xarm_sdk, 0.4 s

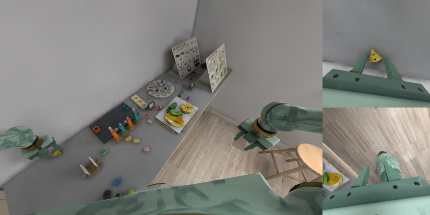R 248 -398 192, 0 -1 -100, -94 -34 1, 42. L 394 571 25, -1 0 -100, -70 72 1, 51. Base. Head -8 50. Camera 113 -11 665, 64 -9 -77, -14 -99 0
right.set_servo_cartesian([248.4, -397.6, 192.4, 179.6, -0.3, -70.3])
right.set_gripper_position(322)
left.set_servo_cartesian([394.5, 571.1, 24.7, 179.7, -0.4, -135.9])
left.set_gripper_position(392)
base.move(0.0, 0.0, 0.0)
head.move(-8.1, 50.1)

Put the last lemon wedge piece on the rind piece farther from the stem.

right.set_servo_cartesian([248.3, -397.6, 192.5, 179.6, -0.3, -70.3])
left.set_servo_cartesian([394.9, 570.4, 15.5, 179.7, -0.2, -135.9])
